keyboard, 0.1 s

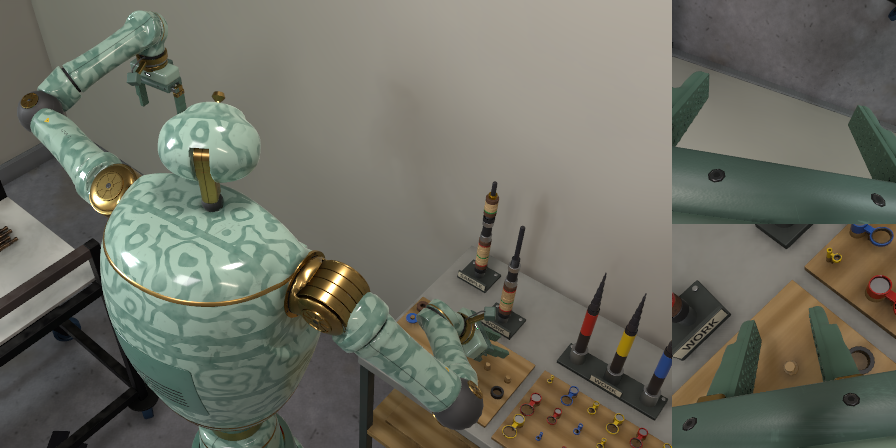R 354 1429 1080, 74 65 17, 23 -1 -97, 39. L -426 1058 1504, 0 100 0, -84 0 54, 110. Base. Camera 1536, -1 69 72, 100 1 0

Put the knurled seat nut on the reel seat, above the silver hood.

R> f13 s17
